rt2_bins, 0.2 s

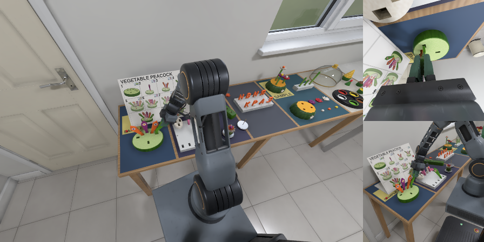R 486 35 873, 7 45 -89, -99 15 0, 7. Base. Head -24 52. Camera 9 136 1496, 57 -25 -78, -40 -92 0

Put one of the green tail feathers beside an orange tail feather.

0 128 128 124 128 128 128 235 128 128 128 128 128
